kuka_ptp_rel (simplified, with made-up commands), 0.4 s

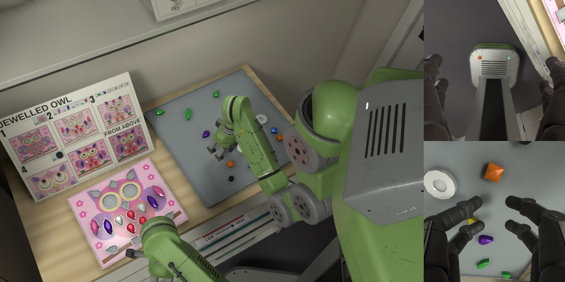R joints 53 -24 31 107 129 139 23, 274 -440 55, 10 -6 -99, 63 78 1, 28, tips 19 -22 146, 18 22 147, -18 23 146, -18 -22 147. L joints -32 -34 87 56 125 142 -114, 388 6 135, 0 0 -100, 0 -100 0, 126, tips 18 74 147, 18 -74 147, -18 -74 147, -18 74 147. Torso joints 741. Base. Camera 291 284 1224, 2 -54 -84, -99 -11 5

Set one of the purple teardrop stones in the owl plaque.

R: PTP_REL {A1 17.41, A2 5.09, A3 4.88, A4 -11.67, A5 -4.68, A6 5.40, A7 -17.53}
R: GRIP(28.0)
